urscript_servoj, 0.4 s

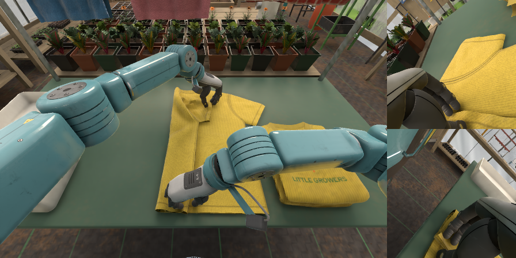R joints 79 30 -82 134 63 -65 12, 316 14 21, 0 0 -100, 0 100 0, 19, tips 15 30 124, 21 63 125, 4 64 125. L joints 94 -4 -82 36 91 -53 -23, 675 -63 21, -1 0 -100, -54 84 0, 18, tips 15 -30 124, 21 -63 126, 4 -64 125. Torso joints 188. Base. Head 0 50. Camera 198 0 435, 64 0 -77, 0 -100 0
servoj([1.3716, 0.5210, -1.4315, 2.3443, 1.1078, -1.1331, 0.2065]) # right
rq_move(206) # right
set_thumb([0.015, 0.030, 0.124]) # right
set_index([0.021, 0.063, 0.125]) # right
set_middle([0.004, 0.064, 0.125]) # right
servoj([1.6382, -0.0765, -1.4225, 0.6201, 1.5813, -0.9167, -0.3977]) # left
rq_move(206) # left
set_thumb([0.015, -0.030, 0.124]) # left
set_index([0.021, -0.063, 0.126]) # left
set_middle([0.004, -0.064, 0.125]) # left
set_torso([0.188])
set_base([0.000, 0.000, 0.0000])
set_head([-0.0002, 0.8737])

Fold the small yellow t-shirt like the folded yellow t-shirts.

servoj([1.3666, 0.5225, -1.4350, 2.3427, 1.1014, -1.1293, 0.2040]) # right
rq_move(229) # right
set_thumb([0.015, 0.034, 0.124]) # right
set_index([0.021, 0.059, 0.125]) # right
set_middle([0.004, 0.060, 0.125]) # right
servoj([1.6363, -0.0774, -1.4226, 0.6182, 1.5801, -0.9151, -0.3995]) # left
rq_move(235) # left
set_thumb([0.015, -0.035, 0.124]) # left
set_index([0.021, -0.055, 0.126]) # left
set_middle([0.004, -0.057, 0.126]) # left
set_base([0.000, 0.000, 0.0001])
set_head([-0.0003, 0.8720])
